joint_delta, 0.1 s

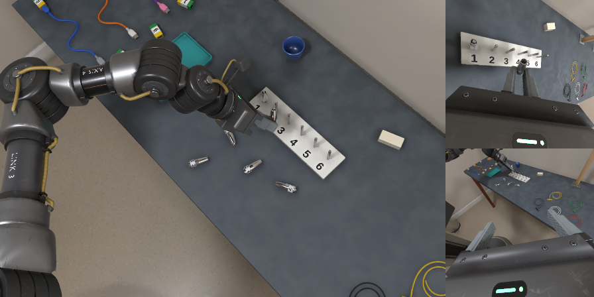R joints 81 34 -52 108 -65 20 -102, 497 -35 323, -4 86 -50, 100 8 5, 110. L joints 123 109 -119 106 -56 -8 -54, 411 652 100, 64 1 -77, 51 -75 42, 15. Torso joints 661. Camera 444 253 1038, -13 34 -93, 99 5 -12

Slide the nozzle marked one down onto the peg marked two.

L504513480538540387485494
